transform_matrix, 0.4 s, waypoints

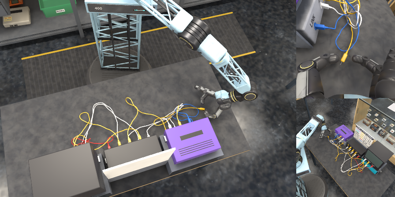R 541 541 25, 9 -72 -69, -95 -27 15, 33, tips 0 -29 157, 30 125 157, 0 28 160, -30 125 157. Base. Camera 1095 138 1374, -41 5 -91, 0 100 6
matrix: 0.294 -0.952 0.090 0.541 -0.646 -0.267 -0.715 0.541 0.705 0.152 -0.693 0.025; gripper: 0.033; thumb: 0.000 -0.029 0.157; index: 0.030 0.125 0.157; middle: 0.000 0.028 0.160; ring: -0.030 0.125 0.157
base: 0.000 0.000 0.000

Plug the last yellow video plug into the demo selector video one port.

matrix: 0.292 -0.952 0.088 0.541 -0.646 -0.264 -0.716 0.539 0.705 0.152 -0.693 0.010; thumb: 0.000 -0.029 0.158; index: 0.030 0.126 0.156; ring: -0.030 0.125 0.156
